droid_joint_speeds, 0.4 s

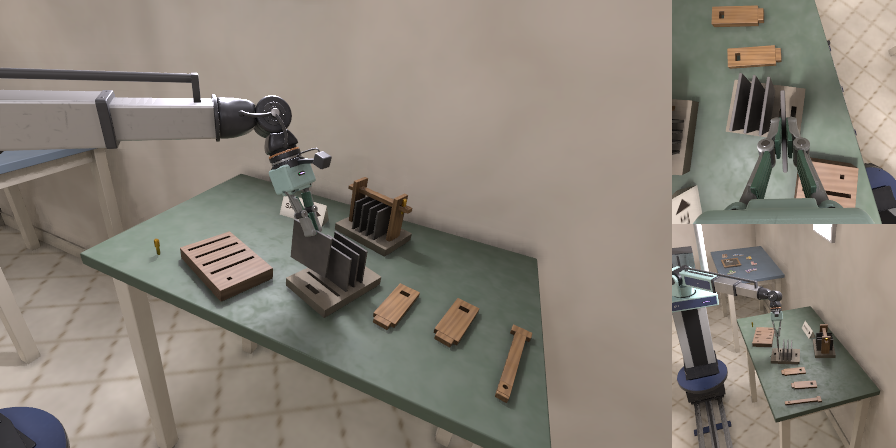R joints -45 91 142 142 -27 -74 60, 693 498 993, 51 -11 -85, -21 -98 1, 5. Torso joints 688. Base. Camera 970 -73 1370, -32 81 -50, 91 41 9

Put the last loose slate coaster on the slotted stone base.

[0.01, -0.07, 0.027, 0.027, -0.12, -0.02, 0.26, 1.00, 0.000, 0.000, 0.000, 0.000]
